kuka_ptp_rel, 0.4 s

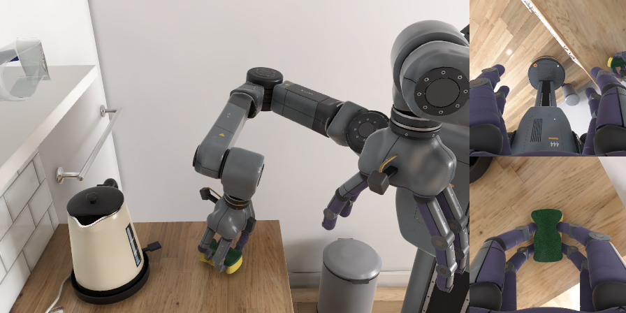R joints 41 98 -38 126 -96 95 22, 425 -399 947, 4 -24 -97, -99 -16 0, 33, tips 22 -27 177, 22 25 176, -22 26 177, -22 -27 176. L joints 139 29 -106 92 -47 98 -29, 453 -9 1239, 0 0 -100, 0 -100 0, 151, tips 22 88 176, 22 -88 176, -22 -88 176, -22 88 176. Torso joints 572. Camera 935 163 1647, -61 -62 -50, -70 71 -2

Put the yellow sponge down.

R: PTP_REL {A1 -0.24, A2 0.05, A3 -0.32, A4 0.03, A5 -0.28, A6 -0.48, A7 0.08}
R: GRIP(18.4)
